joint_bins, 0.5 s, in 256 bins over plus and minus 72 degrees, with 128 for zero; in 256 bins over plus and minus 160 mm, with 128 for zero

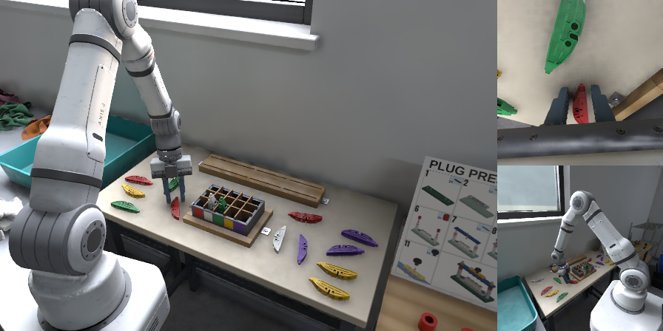R joints -8 39 118 -9 40 168, 462 33 16, -26 -14 -96, 46 -89 0, 30. Torso joints 533. Base. Camera -243 -420 688, 78 25 -57, 31 -95 0

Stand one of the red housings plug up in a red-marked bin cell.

128 128 128 127 129 129 29 128 128 128 128
